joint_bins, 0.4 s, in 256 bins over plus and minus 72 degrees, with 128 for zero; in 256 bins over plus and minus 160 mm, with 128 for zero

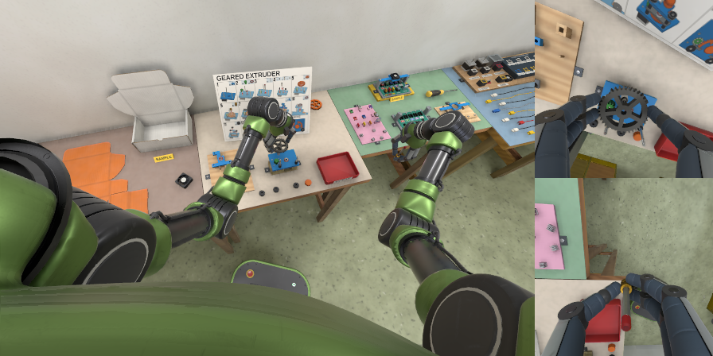R joints 20 30 75 30 -82 128, 659 -374 136, -4 -2 -100, -82 -57 5, 5, tips 0 -12 145, 12 11 146, -12 10 146. L joints -10 19 91 23 -78 144, 613 82 130, -1 1 -100, 67 -75 -2, 62, tips 0 40 145, 12 -39 147, -12 -40 147. Torso joints 726. Base. Head 13 63. Camera 97 13 861, 44 10 -89, 22 -98 0

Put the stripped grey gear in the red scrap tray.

128 128 128 128 128 128 0 128 128 128 128 128 128 128 128 128 128 128 129 128 127 129 94 128 127 128 128 129 128 128 130 128 128 128 128 128 128 128
